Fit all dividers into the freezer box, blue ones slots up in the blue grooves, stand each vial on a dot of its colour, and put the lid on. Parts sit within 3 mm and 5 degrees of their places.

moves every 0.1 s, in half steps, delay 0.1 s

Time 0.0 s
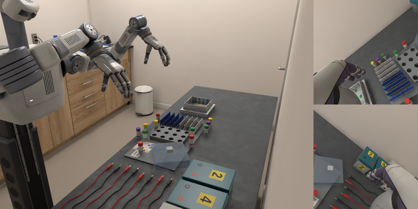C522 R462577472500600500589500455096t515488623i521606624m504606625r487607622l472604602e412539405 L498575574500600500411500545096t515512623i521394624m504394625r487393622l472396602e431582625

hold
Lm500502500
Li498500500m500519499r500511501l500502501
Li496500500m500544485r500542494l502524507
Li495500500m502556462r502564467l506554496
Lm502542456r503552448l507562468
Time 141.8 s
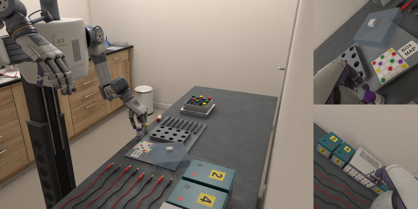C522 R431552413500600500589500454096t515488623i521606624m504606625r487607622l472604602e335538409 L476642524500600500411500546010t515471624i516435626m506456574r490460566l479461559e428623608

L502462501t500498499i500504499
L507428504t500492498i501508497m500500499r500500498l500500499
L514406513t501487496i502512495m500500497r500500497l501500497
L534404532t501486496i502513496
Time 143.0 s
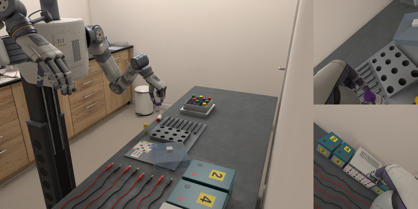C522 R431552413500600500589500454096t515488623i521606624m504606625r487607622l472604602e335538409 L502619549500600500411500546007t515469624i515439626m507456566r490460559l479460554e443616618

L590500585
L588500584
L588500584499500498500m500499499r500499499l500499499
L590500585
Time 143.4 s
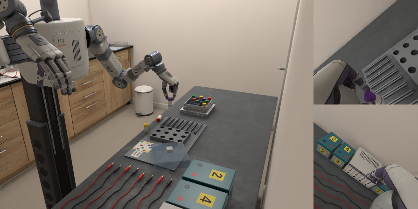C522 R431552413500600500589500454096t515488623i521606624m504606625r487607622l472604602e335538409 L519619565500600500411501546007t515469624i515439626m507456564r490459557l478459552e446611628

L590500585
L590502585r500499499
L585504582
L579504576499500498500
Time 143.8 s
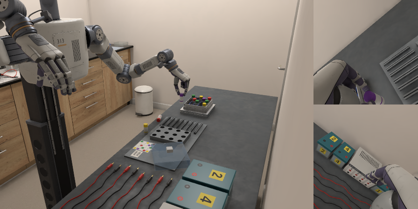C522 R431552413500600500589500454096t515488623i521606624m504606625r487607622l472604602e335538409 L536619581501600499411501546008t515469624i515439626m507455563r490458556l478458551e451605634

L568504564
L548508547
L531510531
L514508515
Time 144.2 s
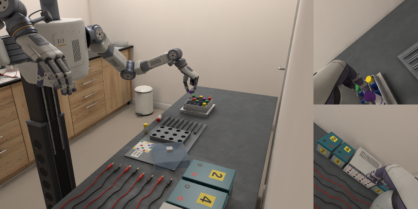C522 R431552413500600500589500454096t515488623i521606624m504606625r487607622l472604602e335538409 L549620594501600499411502546008t515469624i515439626m507455563r490458556l478458551e456600636

hold
hold
L500500500
hold
L500508500
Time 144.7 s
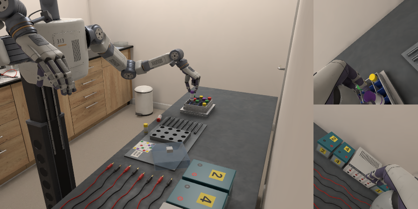C522 R431552413500600500589500454096t515488623i521606624m504606625r487607622l472604602e335538409 L551621596502600499411502546008t515469624i515439626m507455563r490458556l478458551e457600636

L499520498501500504500
L499536496
L499548496
L499556498e486520485
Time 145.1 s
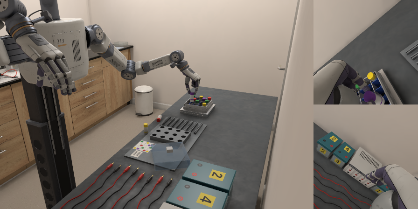C522 R431552413500600500589500454096t515488623i521606624m504606625r487607622l472604602e335538409 L551625596500600500411500546008t515469624i515439626m507455563r490458556l478458551e457600635

L500558500
L500548500
L500536500
L500520500
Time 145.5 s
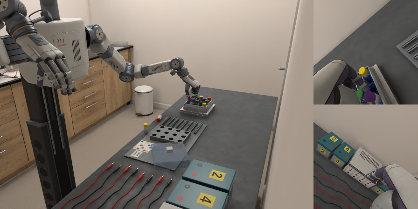C522 R431552413500600500589500454096t515488623i521606624m504606625r487607622l472604602e335538409 L551635596500600500411500546008t515469624i515439626m507455563r490458556l478458551e454604633

hold
hold
hold
L500502500t501493498i501506498
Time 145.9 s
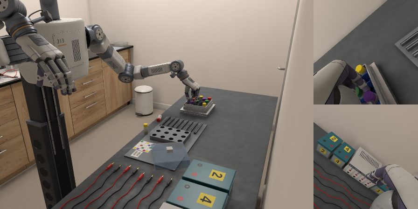C522 R431552413500600500589500454096t515488623i521606624m504606625r487607622l472604602e335538409 L551637596500600500411500546008t515469624i515439626m507455563r490458556l478458551e453604632

Lt501500500i500501500
L500500500t500502500i500498500
L500496500t500504500i500496500
L498480499t500504500i500496500
L492464494t500499500i499500500
L469456471t500503500i500495500m500502503r500500503l501502502
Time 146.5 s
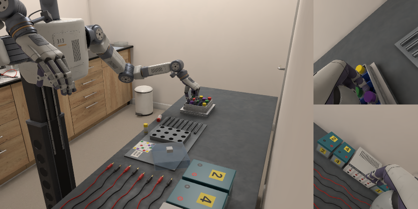C522 R431552413500600500589500454096t515488623i521606624m504606625r487607622l472604602e335538409 L551637596500600500411500546013t515473624i515435626m507455563r490458556l478458551e454604632

L441460446m500501503r500501503l501503503
L419474425m500501507r500502507l501502506
L411486419m499501507r500500504
L411496417m499500506r500501503l500500503
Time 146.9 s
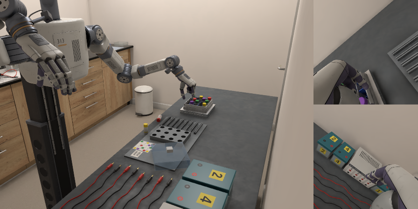C522 R431552413500600500589500454096t515488623i521606624m504606625r487607622l472604602e335538409 L542629587501600500411501546017t515476624i515430626m507456567r490459560l479461554e450605633

L411498417501500502500m500500502r500500502l500500502
L411500417m500500502l500500502e465532470
L408500416m500500502r500500502e465534464
L409500417r500500502
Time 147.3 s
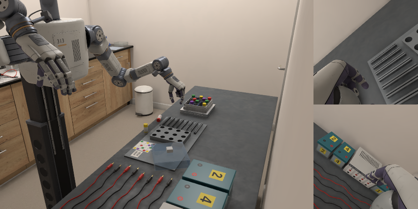C522 R431552413500600500589500454096t515488623i521606624m504606625r487607622l472604602e335538409 L525628571500600500411500546018t515476624i515429626m506457572r490459564l479461558e443611630

L408500416l500500501
L411500417
L408502416
L411504417
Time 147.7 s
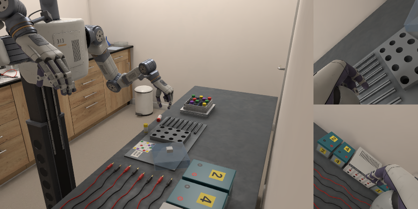C522 R431552413500600500589500454096t515488623i521606624m504606625r487607622l472604602e335538409 L507628555500600500411500546018t515476624i515429626m506457574r490459565l478461559e437617622

L411508419
L422516428
L433526440
L456532460
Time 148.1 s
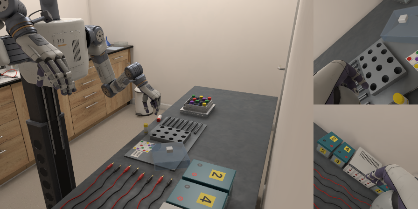C522 R431552413500600500589500454096t515488623i521606624m504606625r487607622l472604602e335538409 L491630540500600500411500546018t515476624i515429626m506457574r490459565l478461560e431622613

L475530478
L492520492
hold
hold
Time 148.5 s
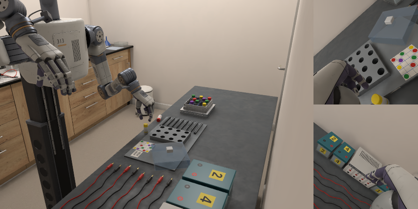C522 R431552413500600500589500454096t515488623i521606624m504606625r487607622l472604602e335538409 L485635534500600500411500546018t515476624i515429626m506457574r490459565l478461560e426623610

hold
L501520502t500499500i500502500
L502538501t500495499i500506499l501500499
L501542502t500496500i500506500l501500500
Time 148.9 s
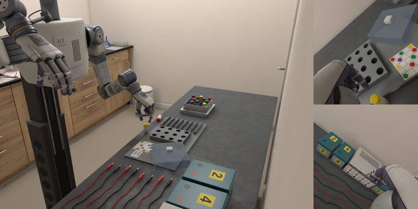C522 R431552413500600500589500454096t515488623i521606624m504606625r487607622l472604602e335538409 L485637534500600500411500546017t515476624i515430626m506457574r490459565l478461560e426623610

L501530502t500496500i500506500
Li500504500
L500502500t500497500i500506500
L500484500t500496500i500506500
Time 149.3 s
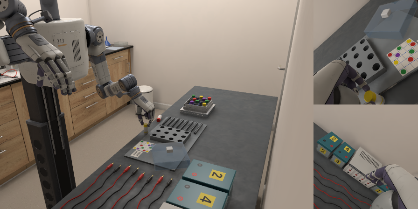C522 R431552413500600500589500454096t515488623i521606624m504606625r487607622l472604602e335538409 L485642534500600500411500546010t515472624i516437626m506457574r490459565l479461559e423623612

L500464500t500499500i500502500
L505432503500492500500t501495499i501506498m500500499l500500499
L511410511500484500500t501489497i502510496m500500497r500500497l500500497
L531406531500476500500t501487496i502512495
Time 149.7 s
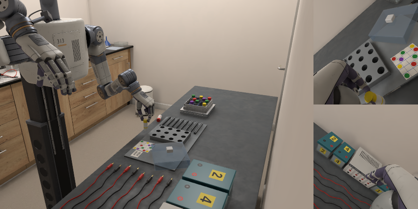C522 R431552413500600500589500454096t515488623i521606624m504606625r487607622l472604602e335538409 L486634535500600500410500544008t515471625i516439626m506457573r490459565l479461559e425623610

L550420553500472500500m500500497
L567446571500470500500t501486496i502513496m500500497r499500497l501499497
L574470581500470500500m500500497
L580488586502468499500m500500497r500500497
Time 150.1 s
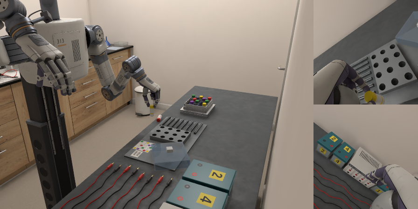C522 R431552413500600500589500454096t515488623i521606624m504606625r487607622l472604602e335538409 L495620545500600499404500527007t515470624i516439625m506456570r490460561l479460555e433623605

L580496588502468499500m500500497r500499497l500500498
L582498587501468498500
L582500587499468498500m500500497r500499497l500500498
L582500587499470498500
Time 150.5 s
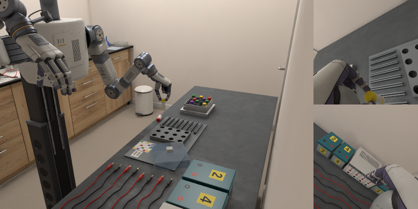C522 R431552413500600500589500454096t515488623i521606624m504606625r487607622l472604602e335538409 L510619562500600500400500506007t515470624i516439625m506456566r490459558l479460553e438621609

L580500588501470498500
L580500586502470499500m500499498r499499499l500499499e534484518
L580500586502468499500e538482516
L582502585501468498500
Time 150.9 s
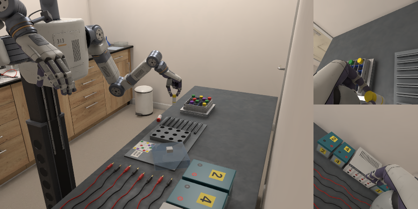C522 R431552413500600500589500454096t515488623i521606624m504606625r487607622l472604602e335538409 L526619578501600500401501486008t515470624i516439625m506456564r490458557l479459552e443619612

L579502584501470498500
L571504576501472498500
L562504566501476498500
L544510546500484500500
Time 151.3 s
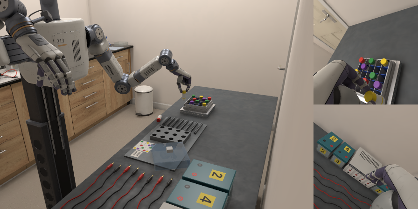C522 R431552413500600500589500454096t515488623i521606624m504606625r487607622l472604602e335538409 L540620594501600500406501467008t515470624i516439625m506455563r490458556l478459551e450615614

L529510529500490500500
L513506515
hold
hold
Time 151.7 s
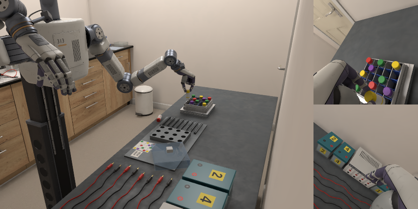C522 R431552413500600500589500454096t515488623i521606624m504606625r487607622l472604602e335538409 L545621600501600500408501461008t515470624i516439625m506455563r490458556l478459551e453614614

hold
hold
L501514498
L501528498499500502500
L501546498
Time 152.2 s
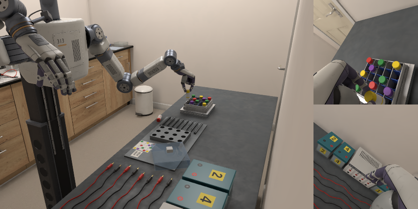C522 R431552413500600500589500454096t515488623i521606624m504606625r487607622l472604602e335538409 L545622600502600501408502462008t515470624i516439625m506455563r490458556l478459551e453614614

L500552500
L500556500
L500554500
L500542500
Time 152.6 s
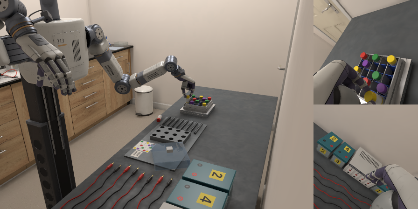C522 R431552413500600500589500454096t515488623i521606624m504606625r487607622l472604602e335538409 L545631599500600500408500461008t515470624i516439625m506455563r490458556l478459551e449616613

L500530500
hold
L499504498
hold
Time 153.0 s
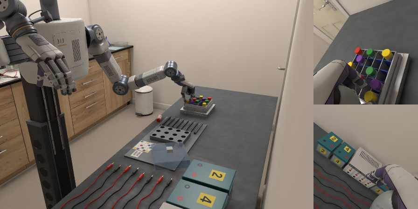C522 R431552413500600500589500454096t515488623i521606624m504606625r487607622l472604602e335538409 L545637599500600500408500462008t515470624i516439625m506455563r490458556l478459551e447617613

hold
L500500500
Lt501493498i501507498
L501502502t500501500i500501500
Lt500502500i500498500
L500498500t500504500i500496500
L500488500i500496500
